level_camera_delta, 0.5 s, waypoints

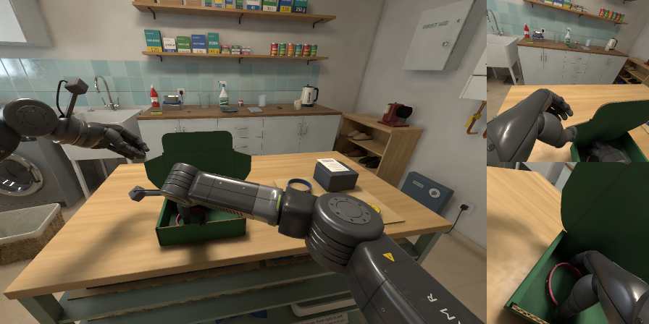R -156 411 425, 0 100 0, -18 0 98, 96, tips 15 -9 124, 21 102 125, 4 103 125, -13 103 121, -28 102 104. L -284 212 479, 68 70 19, 27 0 -96, 20, tips 15 -29 124, 21 -64 126, 4 -64 125, -12 -65 122, -28 -67 110. Base. Head -4 16. Camera 430, 1 45 89, 100 -1 0

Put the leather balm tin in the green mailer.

R503430500500500500499t500500500i500499500m500500500r500500500l500501500 L500500500500500500501t500501500i500500500m500500500r500500500l500500500 B500500500
